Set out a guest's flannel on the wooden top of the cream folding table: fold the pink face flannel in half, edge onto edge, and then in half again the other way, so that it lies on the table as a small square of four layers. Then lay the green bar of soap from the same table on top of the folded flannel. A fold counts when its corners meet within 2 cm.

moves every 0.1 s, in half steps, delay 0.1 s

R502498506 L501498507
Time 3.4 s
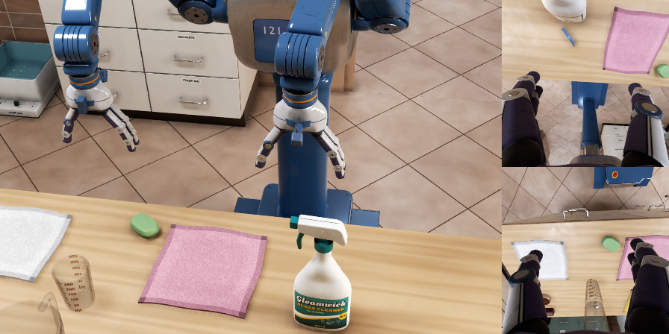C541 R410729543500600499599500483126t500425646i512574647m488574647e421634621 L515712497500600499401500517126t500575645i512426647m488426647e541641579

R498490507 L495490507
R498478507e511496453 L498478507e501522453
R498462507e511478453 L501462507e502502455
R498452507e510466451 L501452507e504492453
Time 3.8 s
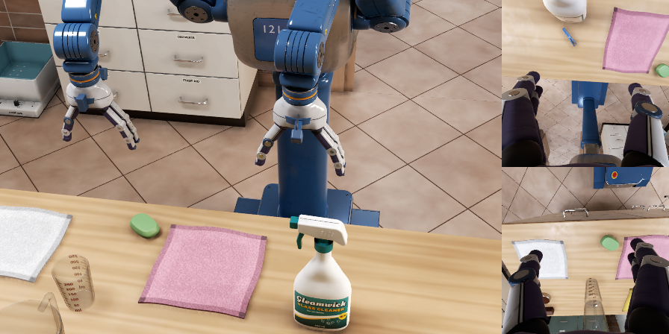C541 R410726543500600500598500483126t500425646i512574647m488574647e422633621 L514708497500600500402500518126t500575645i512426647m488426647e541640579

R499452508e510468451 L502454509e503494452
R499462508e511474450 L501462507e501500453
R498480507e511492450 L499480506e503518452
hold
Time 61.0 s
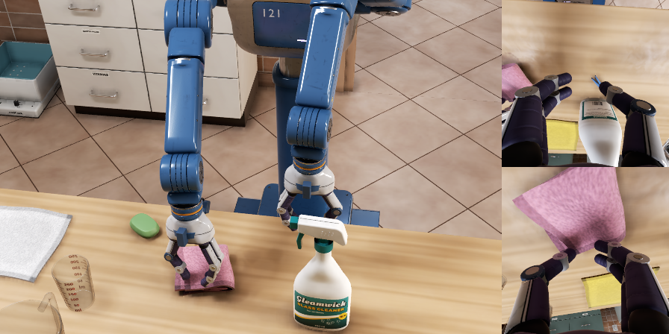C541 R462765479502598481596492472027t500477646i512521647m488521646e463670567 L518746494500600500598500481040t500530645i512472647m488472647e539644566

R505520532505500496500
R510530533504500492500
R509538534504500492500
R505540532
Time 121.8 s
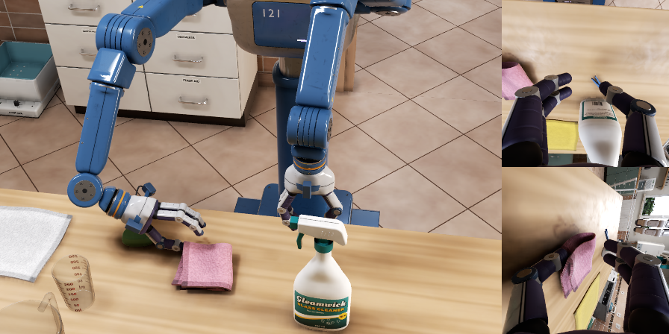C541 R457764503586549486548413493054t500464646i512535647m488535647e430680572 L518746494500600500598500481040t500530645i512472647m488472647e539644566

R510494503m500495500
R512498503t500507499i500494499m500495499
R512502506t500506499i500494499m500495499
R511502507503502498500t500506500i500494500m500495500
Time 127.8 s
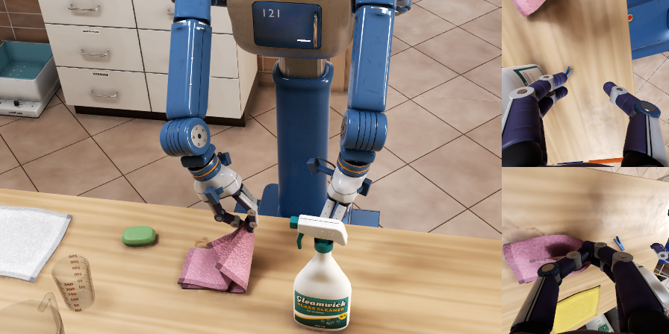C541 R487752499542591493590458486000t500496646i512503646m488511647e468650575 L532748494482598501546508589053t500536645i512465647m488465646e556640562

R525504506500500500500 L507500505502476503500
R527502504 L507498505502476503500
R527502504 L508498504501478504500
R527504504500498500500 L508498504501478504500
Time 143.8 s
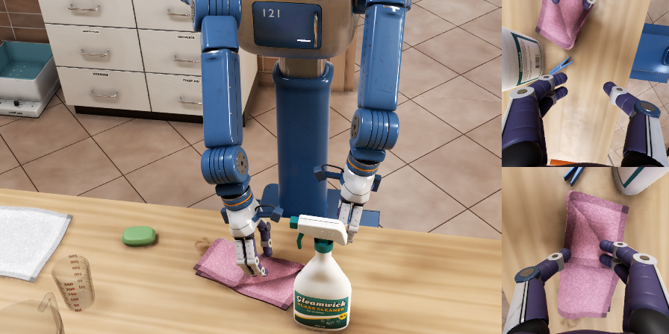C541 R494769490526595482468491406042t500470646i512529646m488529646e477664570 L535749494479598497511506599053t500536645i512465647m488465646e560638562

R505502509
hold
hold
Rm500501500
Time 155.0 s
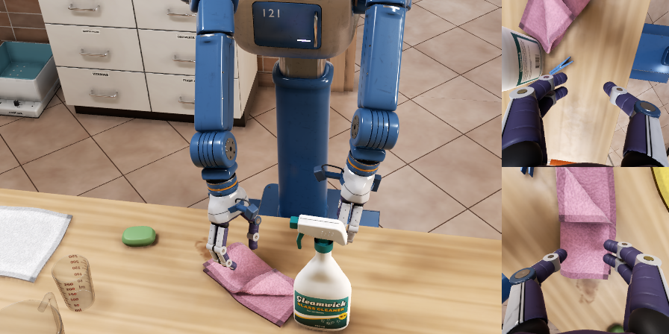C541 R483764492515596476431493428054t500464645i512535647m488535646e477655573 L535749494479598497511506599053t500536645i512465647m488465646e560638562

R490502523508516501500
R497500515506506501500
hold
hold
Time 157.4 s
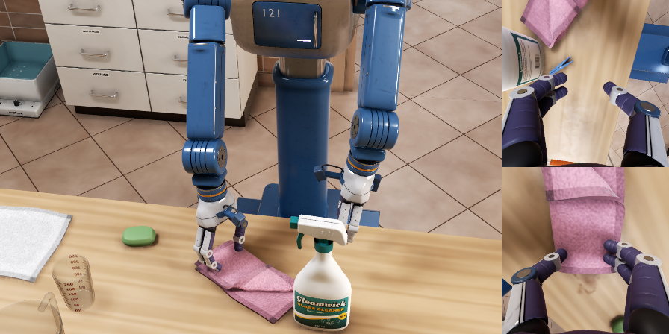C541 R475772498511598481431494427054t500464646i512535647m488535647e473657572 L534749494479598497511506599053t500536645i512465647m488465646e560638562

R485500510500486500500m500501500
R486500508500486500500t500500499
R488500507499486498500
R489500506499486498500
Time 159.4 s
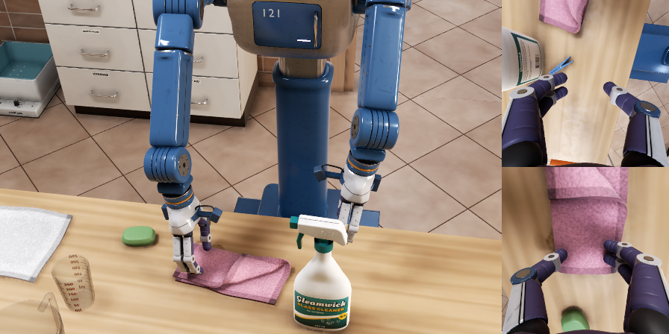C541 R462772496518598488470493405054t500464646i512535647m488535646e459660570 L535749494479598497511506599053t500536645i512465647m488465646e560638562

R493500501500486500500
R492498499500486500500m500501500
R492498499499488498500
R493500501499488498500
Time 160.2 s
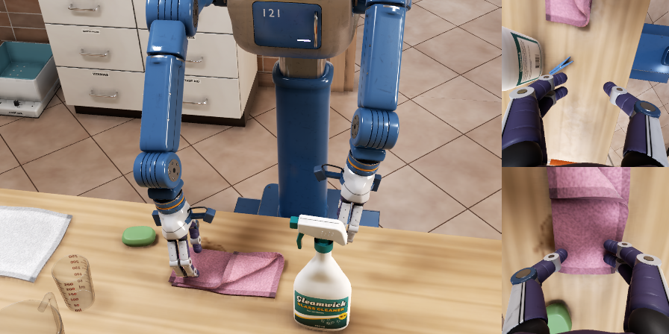C541 R458772495519598491485494401054t500464646i512535647m488535646e456664569 L535749494479598497511506599053t500536645i512465647m488465646e560638562

hold
hold
R502484506496494498500
R504470505495490497500t500504499i500497499m500497499
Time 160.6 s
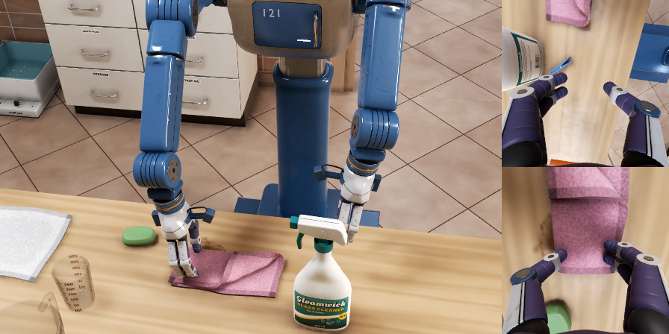C541 R458772495519598491485494401054t500464645i512535647m488535647e456664569 L535749494479598497511506599053t500536645i512465647m488465646e560638562

R507470505493486498500t500508499i500494499m500493499
R507476505493482498500t500511498i500492499m500491498
R509484505489478496500t500499500i500501500m500500501
R508486504486474496500t500497501i500502501m500502501
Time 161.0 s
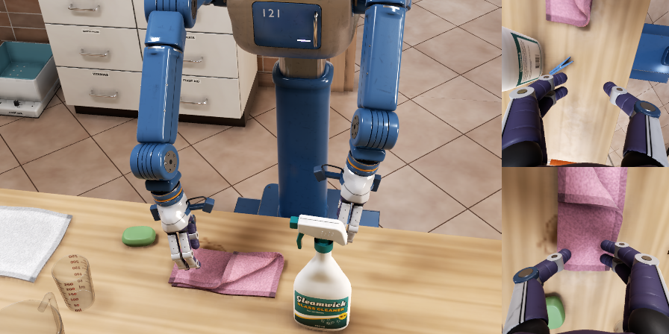C541 R459767495522597488496489401040t500472644i512529646m488529646e456660570 L535749494479598497511506599053t500536645i512465647m488465646e560638562

R510486503483470495500
R512488503483466495500
R514490504483464495500
R512490503483464495500
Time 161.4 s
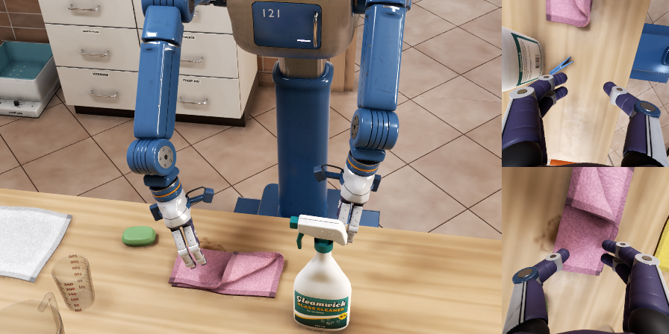C541 R461765494528595483517478404048t500467645i512532647m488531647e455657571 L534749494479598497511506599053t500536645i512465647m488465646e560638562

R512488503482464494500
R512488503484464492500
R512490503484464492500
R514492502482464494500
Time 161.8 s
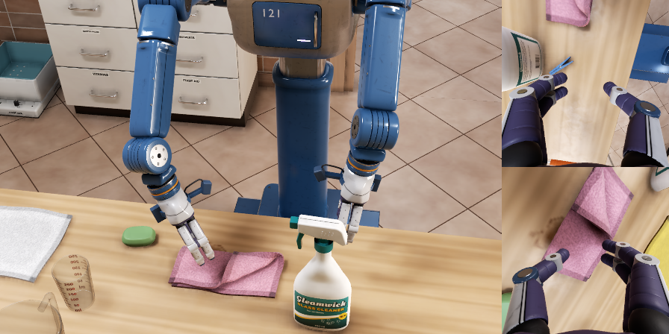C541 R463763494536591481539467414048t500467645i512532647m488531647e453657572 L534749494479598497511506599053t500536645i512465647m488465646e560638562

R515494503483466495500
R517494502483466495500
R518496501483464495500
R521498501482464494500
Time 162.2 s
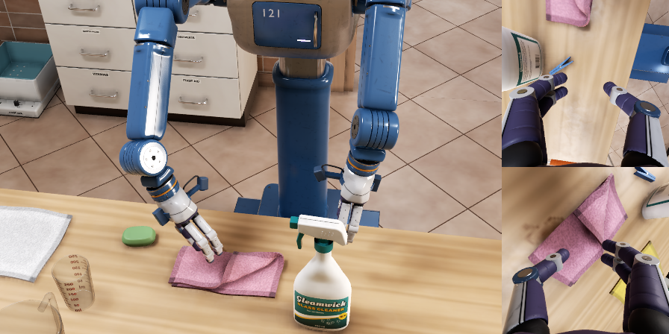C541 R466762493544588480557456430048t500467645i512532647m488531647e452658571 L535749494479598497511506599053t500536645i512465647m488465646e560638562

R521500501482464494500
R523500500482464494500
R524502501482464494500
R524500501483466495500
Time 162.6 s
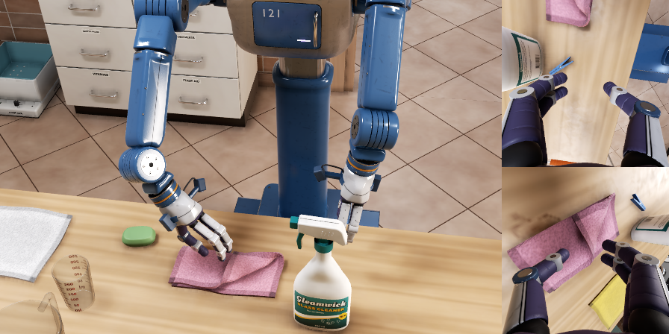C541 R470763492552584482570447453048t500467645i512532647m488531647e451662570 L534749494479598497511506599053t500536645i512465647m488465646e560638562

R522502503485470494500
R519502505488474494500
R515504506490480497500
R512504506493486498500
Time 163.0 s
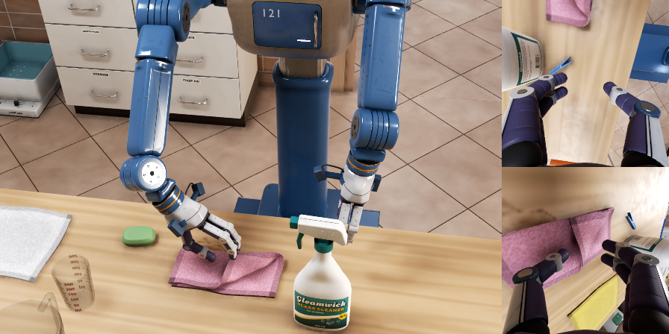C541 R474763491558580486576441474048t500467645i512532647m488531647e451666569 L535749494479598497511506599053t500536645i512465647m488465646e560638562

R512506511496490498500
R512508511498490497500
R513512513498490497500
R511516514498492497500
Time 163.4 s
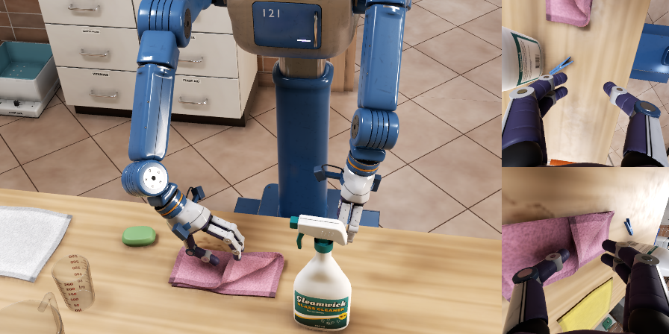C541 R476765490560579488577439482048t500467645i512532647m488531647e452669568 L535749494479598497511506599053t500536645i512465647m488465646e560638562

R508512517
hold
R505502516
hold
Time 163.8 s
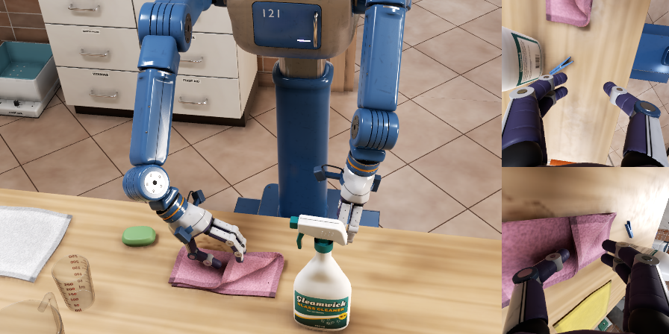C541 R477766490560579488577438485048t500467645i512532647m488531647e452672567 L534749494479598497511506599053t500536645i512465647m488465646e560638562

hold
R510506513
R513508510
R517510509504498499500
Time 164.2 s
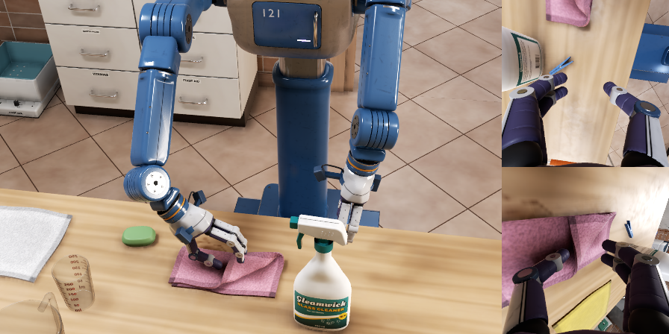C541 R477767490560579488577438485048t500467645i512532647m488531647e452672567 L534749494479598497511506599053t500536645i512465647m488465646e560638562

R517510512
R517508515
R518508519
R520508522
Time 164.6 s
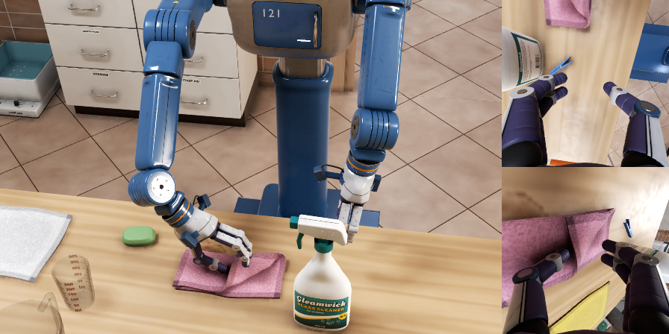C541 R480767487560579489578439486048t500467645i512532647m488531647e454675566 L534749494479598497511506599053t500536645i512465647m488465646e560638562

R519508524
R519508524
R519506524
R519502524t500499500
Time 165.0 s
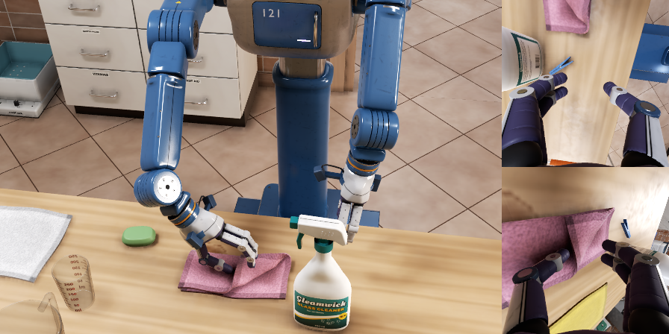C541 R483767487560579488578439486048t500467645i512532647m488531647e455675566 L534749494479598497511506599053t500536645i512465647m488465646e560638562

R516498523
R514496524
R513496526
hold
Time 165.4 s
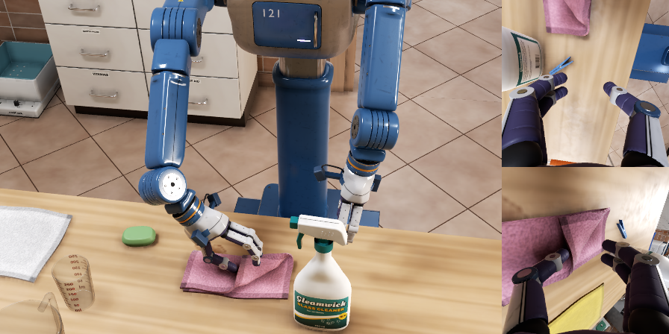C541 R485765487560579488578439486049t500466645i512532647m488531647e457674566 L535749494479598497511506599053t500536645i512465647m488465646e560638562

Rt500501500
R504508525
hold
hold
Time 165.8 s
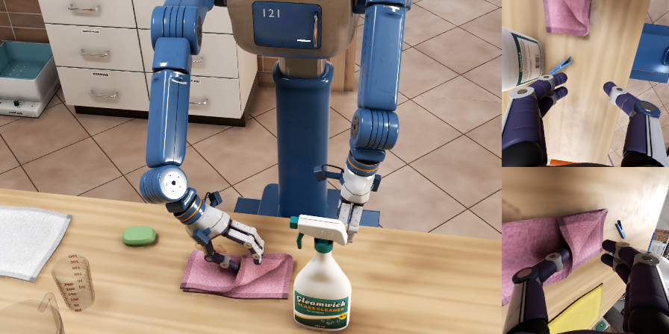C541 R486764487560579488578439485048t500467645i512532647m488531647e457673566 L534749494479598497511506599053t500536645i512465647m488465646e560638562

hold
hold
hold
hold
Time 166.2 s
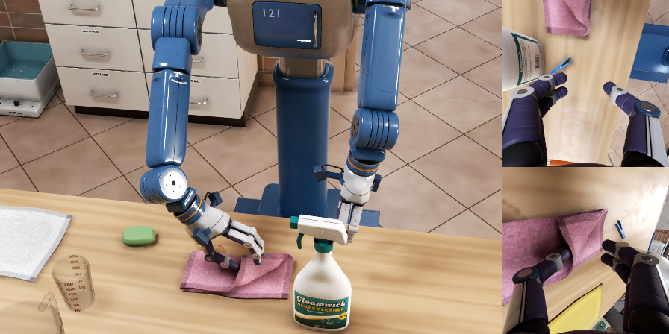C541 R486764487560579489578439485048t500467645i512532647m488531647e457673566 L535749494479598497511506599053t500536645i512465647m488465646e560638562

R509502524
R512498521
R512496518
R512498518
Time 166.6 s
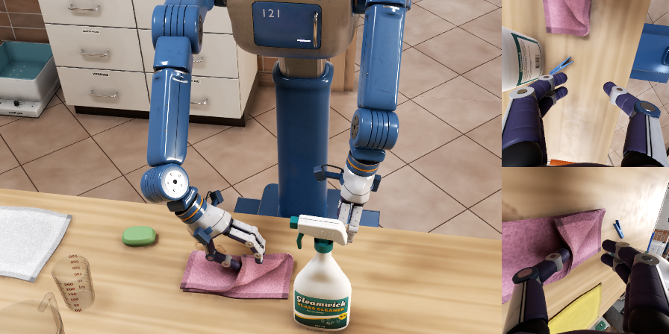C541 R486763486560579488578439485048t500467645i512532647m488531647e458673567 L534749494479598497511506599053t500536645i512465647m488465646e560638562

R513500520
R513502520
R512504518
R513506520507500499500
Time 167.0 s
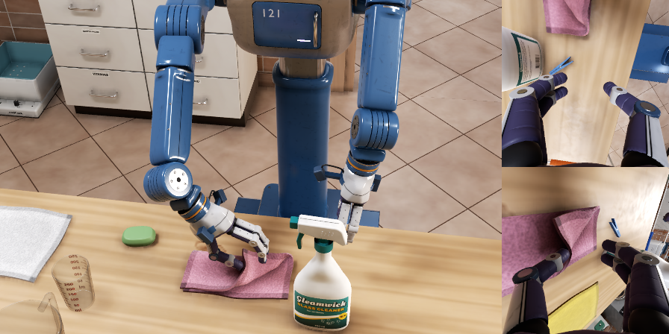C541 R488761485560579488578439486048t500467645i512532647m488531647e459673566 L534749494479598497511506599053t500536645i512465647m488465646e560638562

hold
R507510528
hold
hold
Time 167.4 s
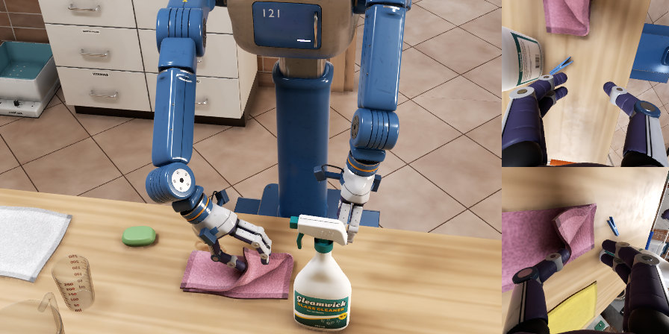C541 R489761483560579489578439485048t500467645i512532647m488531647e459674566 L535749494479598497511506599053t500536645i512465647m488465646e560638562

hold
hold
hold
hold
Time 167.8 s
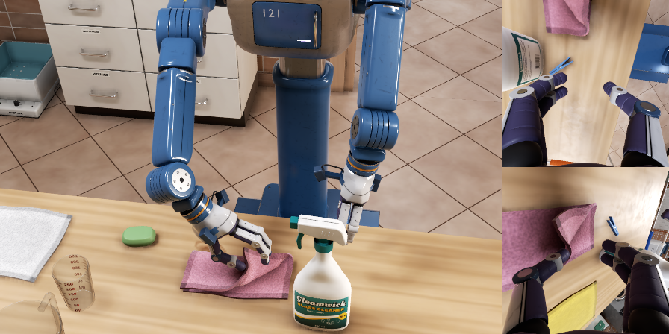C541 R489761483560579489578439485048t500467645i512532647m488531647e460674566 L534749494479598497511506599053t500536645i512465647m488465646e560638562

hold
R509514531
R516514530
R520514532
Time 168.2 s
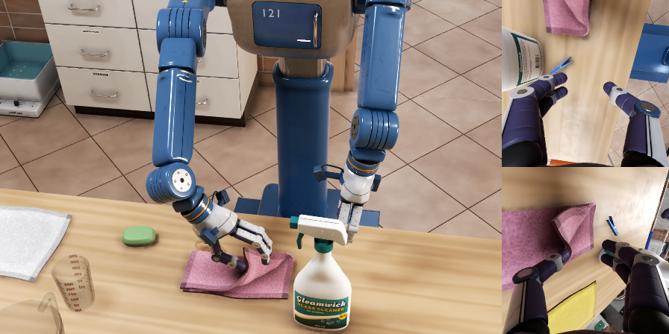C541 R490761483560579488578439485048t500467645i512532647m488531647e460675566 L534749494479598497511506599053t500536645i512465647m488465646e560638562

R522514534
R520514535
R519514534
R519514531
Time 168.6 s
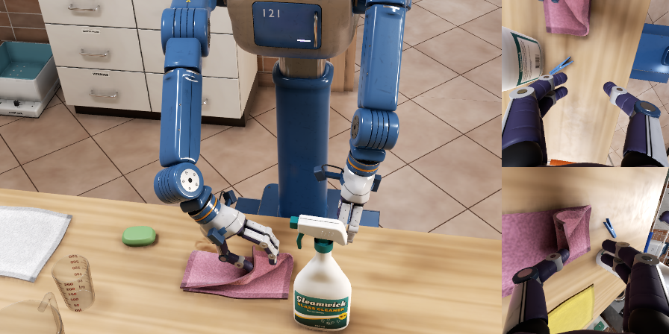C541 R493761484560579489578439485048t500467645i512532647m488531647e462675566 L535749494479598497511506599053t500536645i512465647m488465646e560638562

R519514531
hold
hold
R504510530
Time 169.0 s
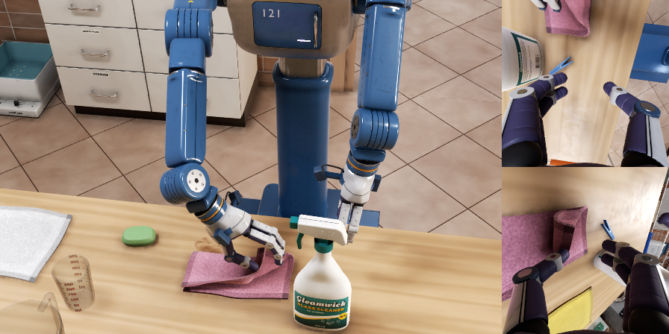C541 R496761483560579489578439485048t500467645i512532647m488531647e463675566 L535749494479598497511506599053t500536645i512465647m488465646e560638562

hold
hold
hold
R504512528504502499500
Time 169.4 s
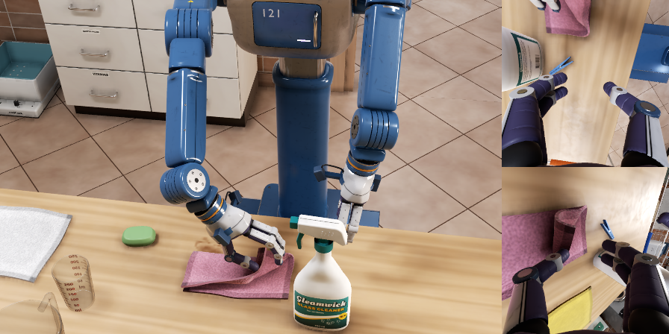C541 R496761483560579489578439485048t500467645i512532647m488531647e463675566 L534749494479598497511506599053t500536645i512465647m488465646e560638562

R504512525504506499500
R506512523503508498500
R507512522505508496500
R506512521504508499500
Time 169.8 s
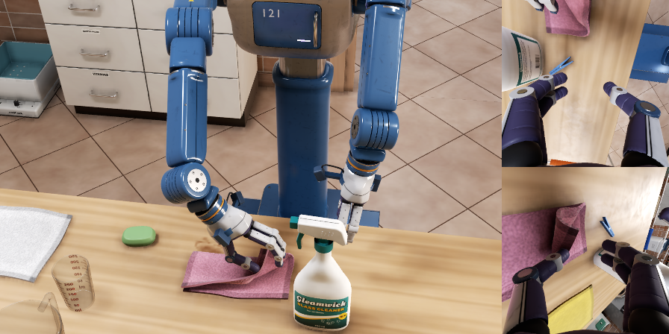C541 R496762483560579486577438482048t500467645i512532647m488531647e464674566 L534749494479598497511506599053t500536645i512465647m488465646e560638562

R506510518504508499500
R506508518503508498500
R506508518503508498500
R506508518503508498500
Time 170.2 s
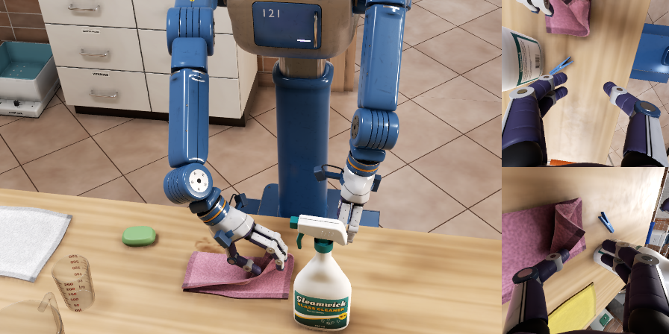C541 R497762481560578482575438478048t500467645i512532647m488531647e464674566 L535749494479598497511506599053t500536645i512465647m488465646e560638562

R506508518503508498500
R505508516503508498500
R507508515503508500500
R507506515502508499500
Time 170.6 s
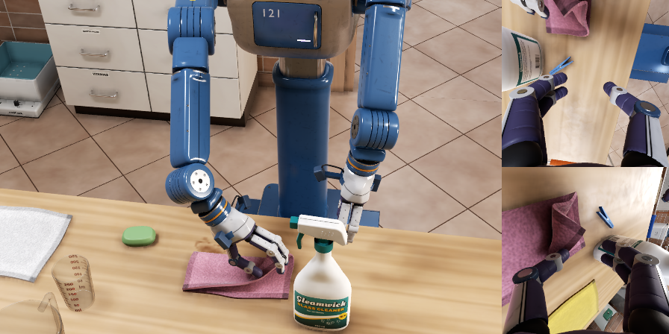C541 R497762479559578479573437473048t500467645i512532647m488531647e465674566 L534749494479598497511506599053t500536645i512465647m488465646e560638562

R507506515502508499500
R506506513503506498500
R507504512502506499500
R506504513502508499500
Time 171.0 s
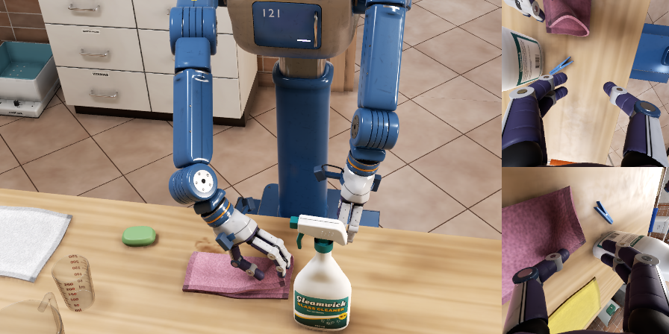C541 R498763477558578475571437470048t500467645i512532647m488531647e465674566 L535749494479598497511506599053t500536645i512465647m488465646e560638562

R507504515502508499500
R507504512502508499500
R506504511500508497500
R506504511500506497500
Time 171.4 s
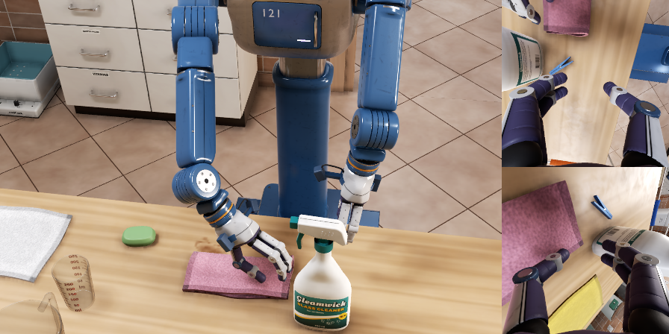C541 R499763476556577471569437466048t500467645i512532647m488531647e466674566 L535749494479598497511506599053t500536645i512465647m488465646e560638562

R506502513500506497500
R506500513502504499500
hold
hold
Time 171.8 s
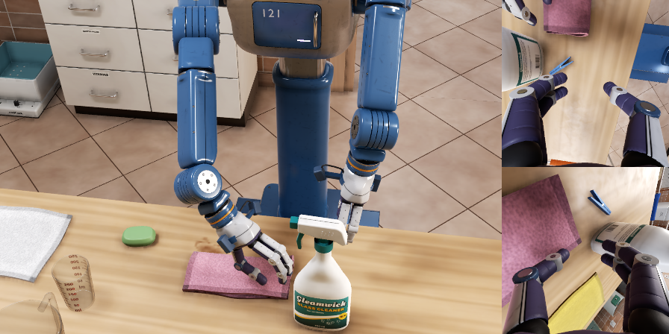C541 R499763474556577469567436463048t500467645i512532647m488531647e467674566 L534749494479598497511506599053t500536645i512465647m488465646e560638562

hold
R493496523504506499500t500497500i500503500m500504500 L497498502
R481490528508514501500 L492500503
R469484535514522502500 L487500503
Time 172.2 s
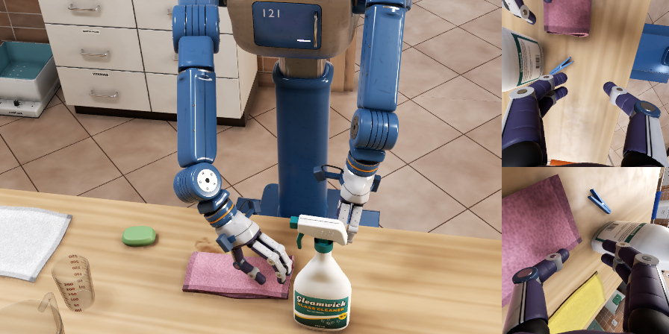C541 R498762475555577468566437460050t500466645i512533647m488533647e467673567 L534749494479598497511506599053t500536645i512465647m488465646e559638562

R460484539517526502500i500501500 L483502501
R459486538518530501500 L479504499
R461488531520530502500 L476506499
R464490526520532502500 L474508500498502501500
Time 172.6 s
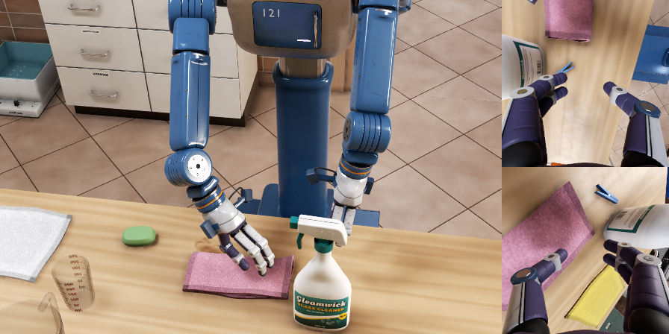C541 R489760481547582468558444441054t500464645i512535647m488535647e466663569 L531750493479598497511506599053t500536645i512465647m488465646e557640562

R467492523520530502500 L474508500
R470496524520530502500 L474508500
R469496522520530502500 L472508500500502500500
R469498522520532502500 L470510501
